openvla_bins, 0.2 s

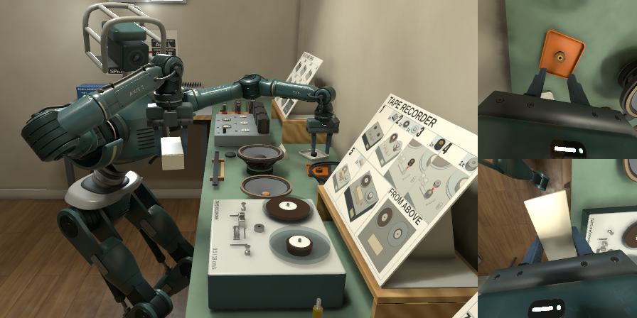R -171 -20 980, -1 93 36, 98 -6 19, 51. L 306 -32 1442, -1 94 35, -100 0 -4, 42. Base. Camera 561, 1 -93 -35

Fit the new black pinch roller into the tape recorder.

128 128 128 128 128 128 96 130 115 153 128 128 128 98 128 128 128
